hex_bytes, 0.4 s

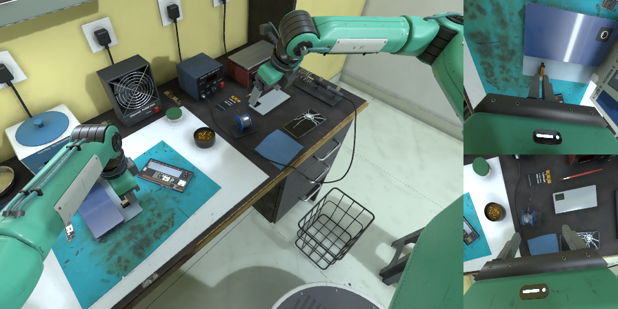R 89 468 608, -24 94 26, 75 0 67, 90. L -271 588 347, 0 100 0, -66 0 75, 7. Base. Camera 621, -1 77 63, 100 2 0

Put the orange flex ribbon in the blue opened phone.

8008008008008008002F97347EC7B880C801CABEF9800800800
